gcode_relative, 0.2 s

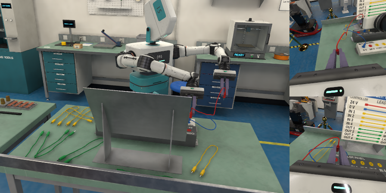R 644 -202 177, 61 -66 -43, -74 -68 -1, 13. L 627 108 201, 53 -59 -61, -74 -67 1, 12. Base. Camera 1349 -1070 725, -72 57 -39, 61 79 3

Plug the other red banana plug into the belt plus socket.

T1 G91 G1 X-0.3 Y-1.0 Z-27.9 A0.0 B0.0 C0.0 S0.4
T2 G91 G1 X0.0 Y0.1 Z-1.1 A0.0 B0.0 C0.0 S0.0
